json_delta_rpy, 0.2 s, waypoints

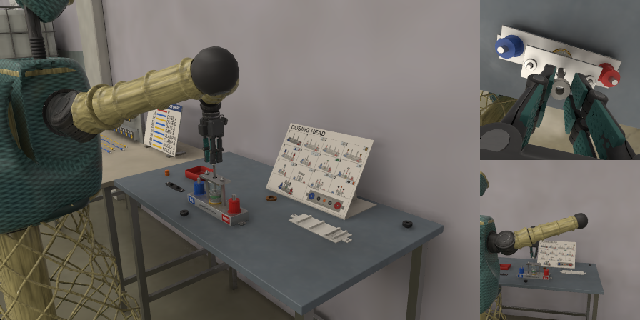R 506 -307 213, -1 0 -100, -7 -100 0, 22. Base. Camera -378 -1515 668, 61 73 -30, 76 -65 -4

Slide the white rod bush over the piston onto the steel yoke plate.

{"arm": {"position": {"x": 0.2, "y": -0.7, "z": -19.4}, "rotation": {"roll": 0.0, "pitch": -0.1, "yaw": 0.0}, "grip": 0.17}, "base": {"forward": -0.1, "left": 0.0, "turn_left": 0.0}}
